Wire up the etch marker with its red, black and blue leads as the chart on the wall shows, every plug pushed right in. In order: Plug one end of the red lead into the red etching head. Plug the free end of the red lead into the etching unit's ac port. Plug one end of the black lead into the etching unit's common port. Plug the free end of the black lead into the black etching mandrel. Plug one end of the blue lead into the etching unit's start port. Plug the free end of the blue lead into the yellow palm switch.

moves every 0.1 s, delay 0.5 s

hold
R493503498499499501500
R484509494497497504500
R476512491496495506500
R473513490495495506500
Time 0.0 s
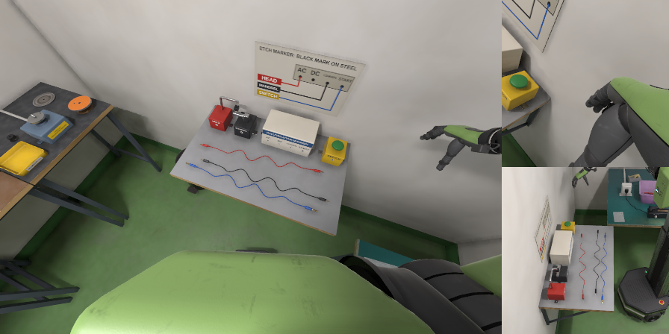C561 R651632337500600500502500600096t515488623i521606624m504606625r487607622e625537264

R475512490495495505500
R480509492497496504500
R488505495498498503500
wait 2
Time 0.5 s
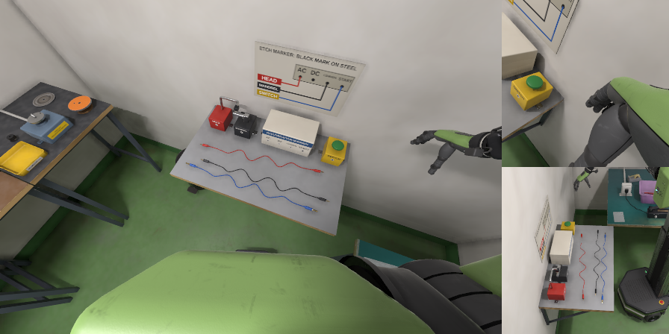C561 R644636334494600495497505600096t515488623i521606624m504606625r487607622e625538264

hold
hold
B500500502
B500500508
B500500517
B500500526
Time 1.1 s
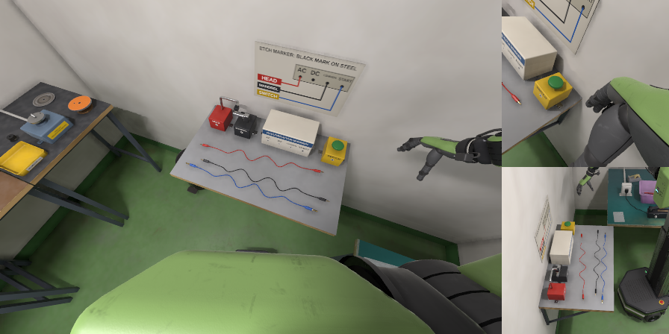C561 R636639331489599490492509599096t515488623i521606624m504606625r487607622e625538265

R498500502 B500500533
B500500541
B500500548
R499499501 B500500555
B500500560
B500500566
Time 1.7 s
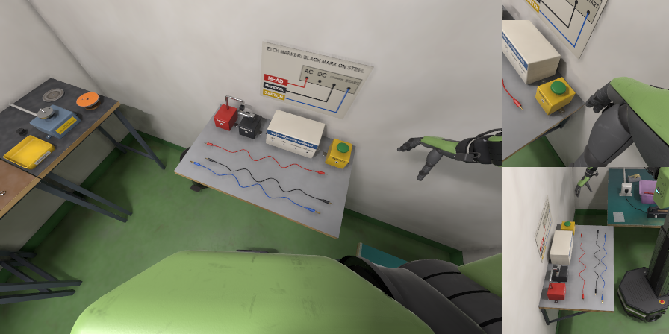C561 R636639331489599490492509599096t515488623i521606624m504606625r487607622e625538265

B500500571
B500500574
R499500500 B500500578
B500500581
B500500583
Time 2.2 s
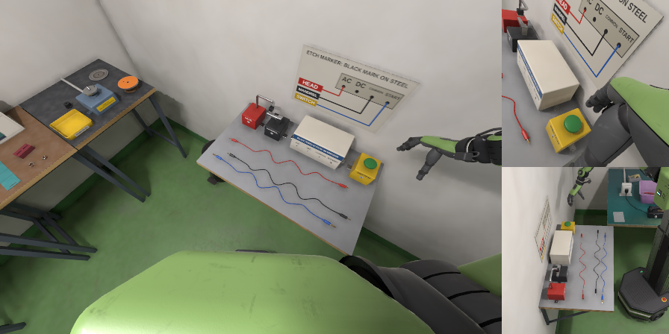C561 R636639331489599490492509599096t515488623i521606624m504606625r487607622e625538265

B500500583
B500500583
R499499500 B500500582
B500500581
B500500578
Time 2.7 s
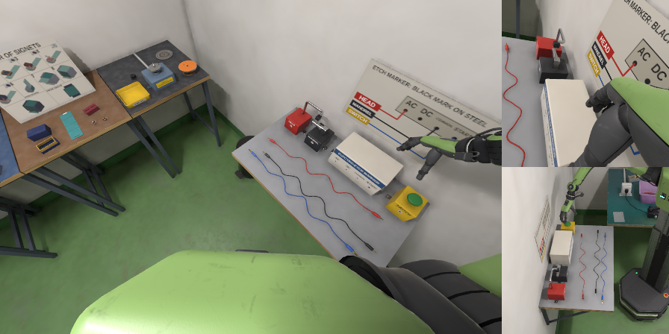C561 R636639331489599490492509599096t515488623i521606624m504606625r487607622e625538265

B500500575
B500500571
R500500499 B500500566
B500500561
B500500554
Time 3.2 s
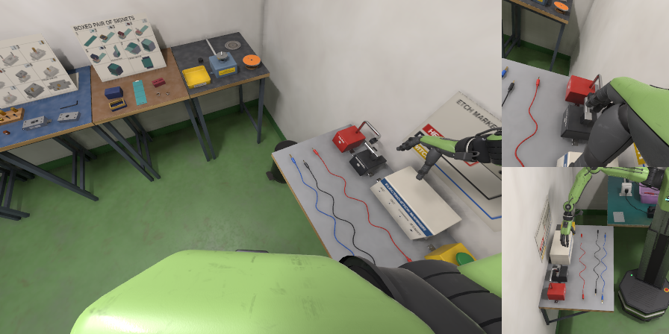C561 R636639331489599490492509599096t515488623i521606624m504606625r487607622e625538265

B500500547
B500500541
R500500499 B500500533
R501500499 B500500525
B500500516
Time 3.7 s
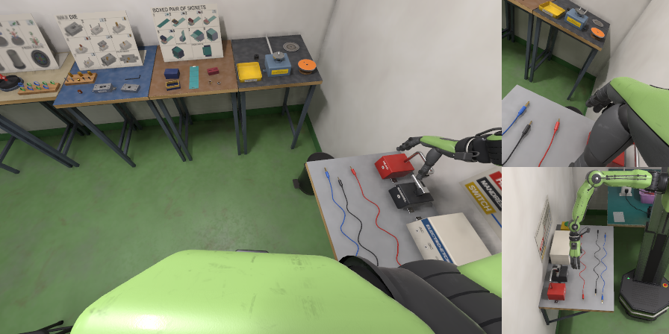C561 R636639331489599490492509599096t515488623i521606624m504606625r487607622e625538265

R501500499 B500500508
B503500500
B511500491
B522500481
B533499471
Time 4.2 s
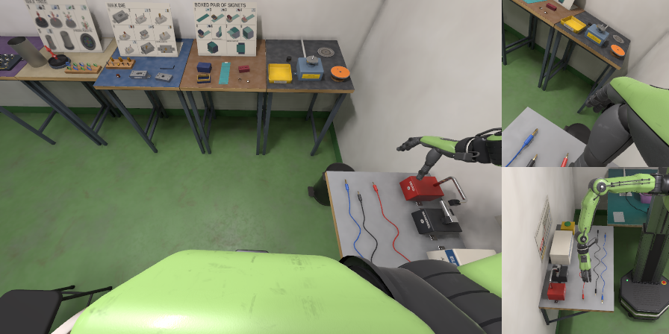C561 R636639331489599490492509599096t515488623i521606624m504606625r487607622e625538265

R501502504 B543499463
B552498457
R501501501 B559498452
B563497448
B566497446
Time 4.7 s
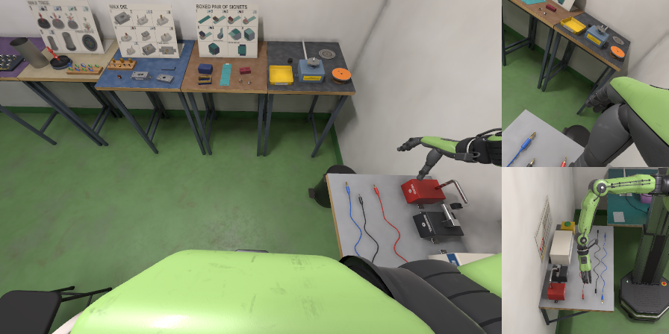C561 R637639332489599490492509599096t515488623i521606624m504606625r487607622e625538266

B566497446
B565497447
B562497449
B557497454
B551498459
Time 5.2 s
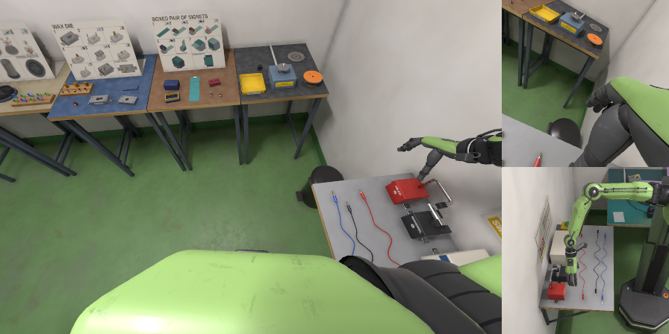C561 R637639331489599490492509599096t515488623i521606624m504606625r487607622e626538265

B542498467
B531499475
B520499484
R498498498 B510499493
R498498498
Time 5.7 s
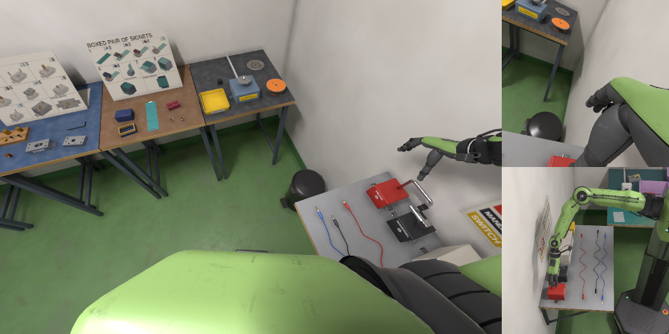C561 R637639330489599490492509599096t515488623i521606624m504606625r487607622e625538264

hold
hold
hold
hold
B500500500
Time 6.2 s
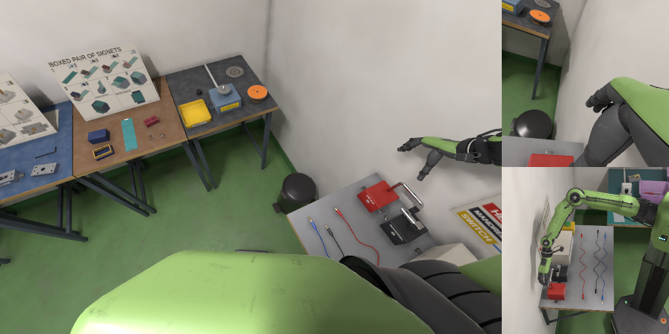C561 R636639331489599490492509599096t515488623i521606624m504606625r487607622e625538264

Ri498500500m500487500r500495501
Ri496500500m500461491r500472499
Ri495500500m501443468r501440477
Rm502453453r502441452
Ri498500500m502476459r504465451
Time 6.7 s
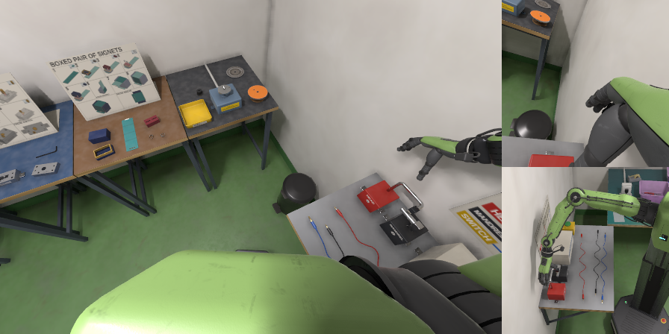C561 R636639331489599490492509599096t515488623i521606624m504606625r487607622e625538265

Rm501494478r502491466
Rr500499487
Rr500500494
R498503498501501500500t500506501i499494501
R494510492503505501500t500512501i499489501r500500499
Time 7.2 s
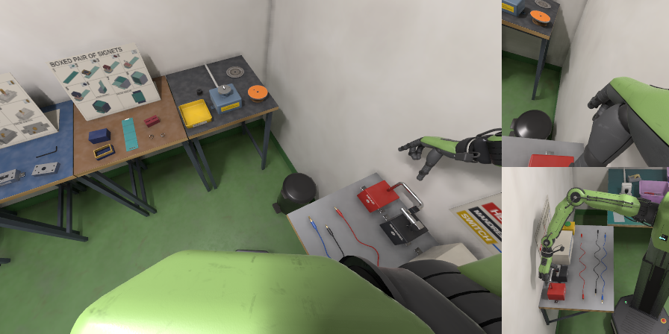C561 R636639331489599490492509599074t515488623i516605624m505550597r488549601e625538265

R490518485505510502500t500512501i500488501
R486524477507513503500t500511499i500487494
R483527473508515503500t500511493i500487488
R482528472508516503500t500513485i501487483
R480528472508517503500t500511484i501490488
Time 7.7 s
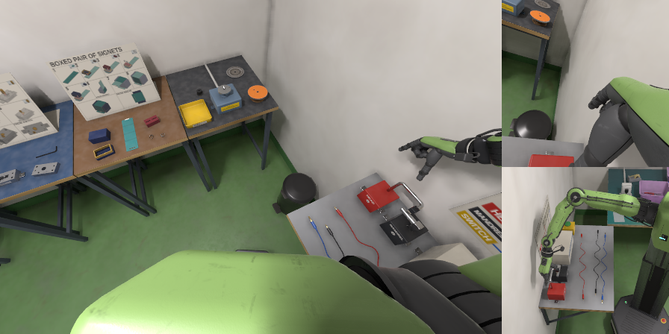C561 R636640331489599490493509599070t515489623i515604624m506544575r490540566e625538264

R479529473507517503500t501510488i502490494
R479531474507517503500t501510495i501494499
R479533476506517504500t500505498i500497499m500500499r500500499
R478536480504517504500t500500499i500498500r501500500
R477540484503518504500t500501500i500497500r501500500
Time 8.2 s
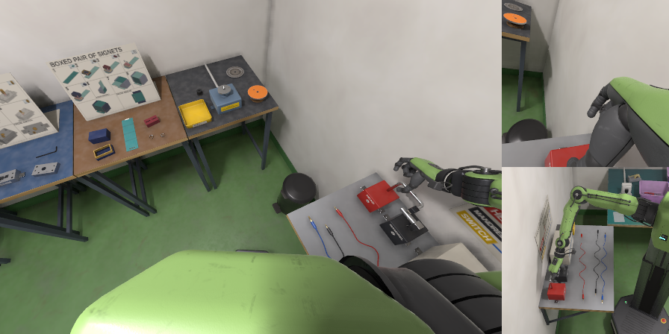C561 R628652320483598506517497599038t515510618i515581614m506544575r490540566e631551244

R476543489501518505500t501502500r500500501
R476546493499517506500
R477545497497516507500t500502499i500498499r499500500
R480540499496514507500t500507498i501493497m500500499r500500498
R484533499497510506500t500501500i500499500m500500501r500500499
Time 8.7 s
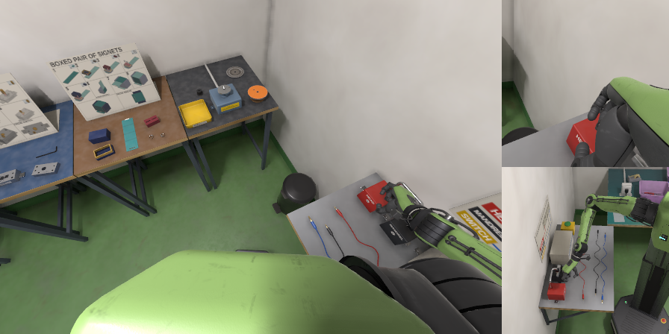C561 R617670307482596523548488587022t516521606i517572608m506544574r490540566e622583215

R488525500497507505500t501504499i501496499m500500499r500500499
R491516500498505503500t500499501i499503501m500500501r500500501
R496507500
Ri499503501
R500500500
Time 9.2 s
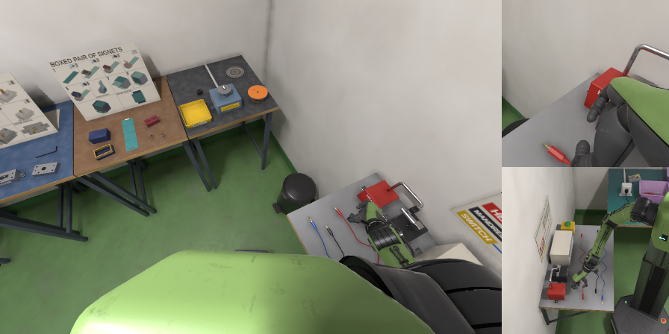C561 R605693303479594526573497568016t517524606i517567607m506544574r490540566e596614208

hold
R498504502
R495513508
R494519510499500500500
R497516507
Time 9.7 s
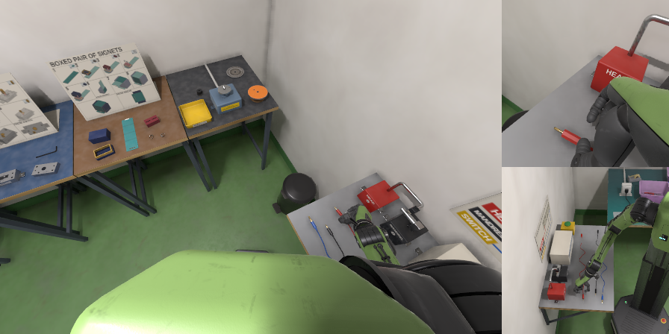C561 R601701303476594525578503563015t517526606i517568607m506544574r490540566e589620210

R500510502
R501506500
R501503500
hold
hold
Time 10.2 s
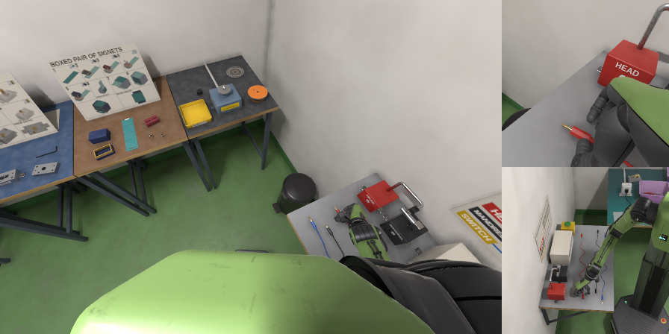C561 R599707306476594524578504563015t517526606i517568608m506544574r490540566e585624214

R500500500t500502500i500498500
Rt501505500i501495500
hold
R500500500i501495500
Ri500495500
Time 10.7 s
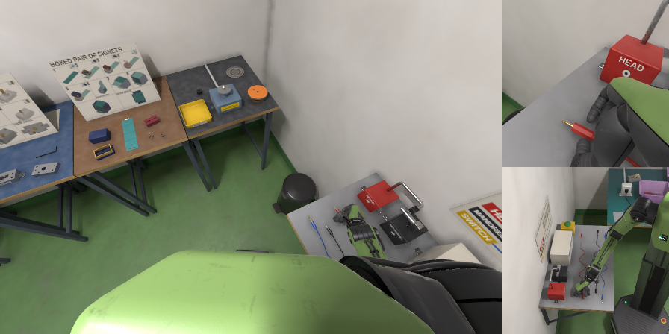C561 R600709306476594524578504563015t517526606i517568608m506544574r490540566e583625216

Rt500501500i500495500
Rt499502500i500495500
Rt500503500i501495500
Rt500504500i501495500
Rt500499500i500499500
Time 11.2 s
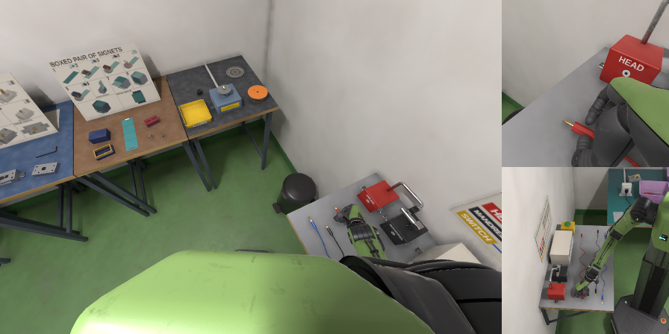C561 R600709306476594524578504563008t518531606i518563608m506544574r490540566e583625216

Rt500503498i500497497m500500499r500500499
Rt501507496i501493495m500500497r500500497
Rt501509495i502492495
Rt501508496m500500497r500500497
Rt501508497i502491496m500500497r500500497
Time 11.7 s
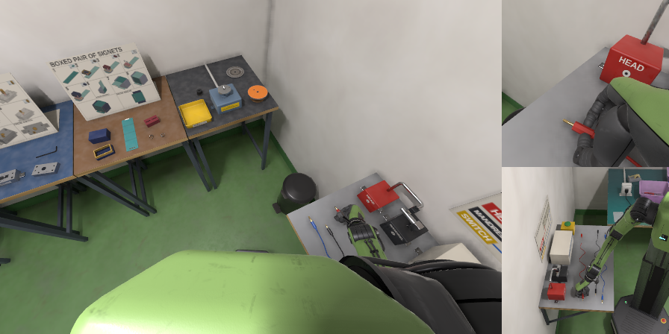C561 R600709306476594524578504563003t517533607i519557609m506544574r490540566e583625216

Rm500500497
Rm500500497r500500497
Rt501508496m500500497r500501497
hold
Rm500500497r500501497
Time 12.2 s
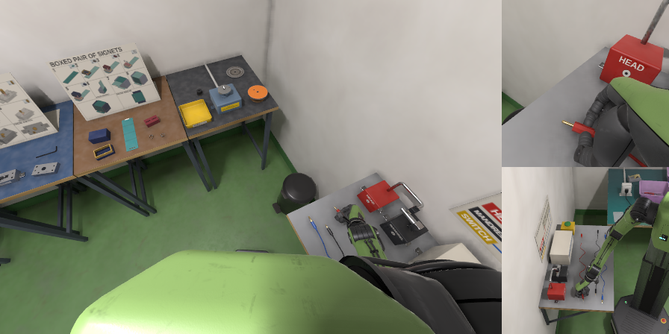C561 R600709306476594524578504563001t518534605i519557607m506544571r490540563e583625216

hold
R500499500
R500496500m500501498r500501499
R500493500
R500491500
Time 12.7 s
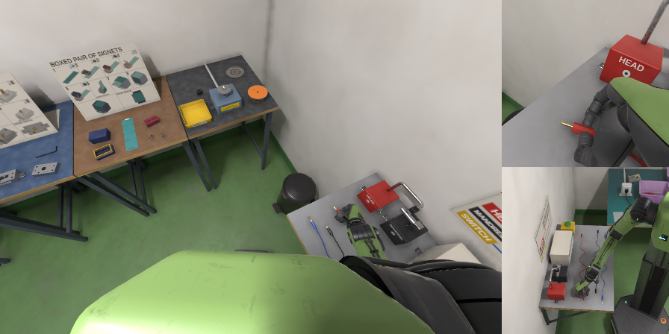C561 R600709306476594524578504563001t517534606i520556608m506544566r490541558e583625216

R499485500501500500500
R500479500
R500480500
R499486500500500499500
R499493500
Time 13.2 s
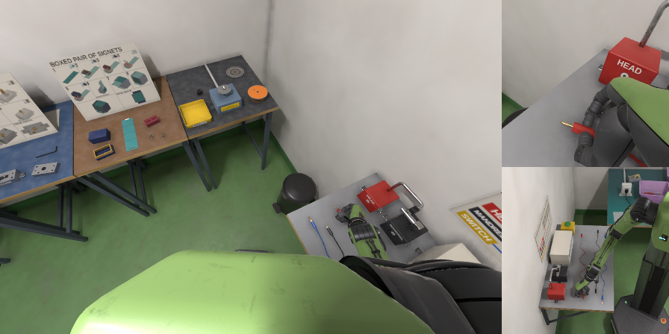C561 R600707306476594524578504563001t517534606i520556608m506545563r490542556e584624215

hold
hold
R502499501500504502500
R505498501499509503500
R507497502498513504500t502508496i500491494r500501500
